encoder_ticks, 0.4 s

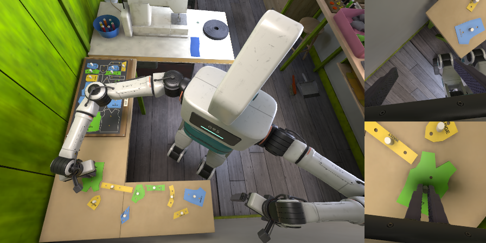R joints 82 53 -89 71 -93 83 147, 539 -404 23, 0 0 -100, 78 -63 0, 12. L joints 142 70 -121 133 -65 93 -121, 300 280 200, 0 0 -100, 0 -100 0, 128. Torso joints 299. Base. Camera 440 -27 958, -39 -14 -91, -51 86 9
2986,2655,1031,2859,995,2996,3724,12,3668,2848,676,3566,1308,3109,673,128,299,0,0,2048

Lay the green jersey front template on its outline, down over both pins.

3003,2660,1037,2868,998,3019,3723,8,3668,2848,676,3566,1308,3109,673,128,299,0,0,2048
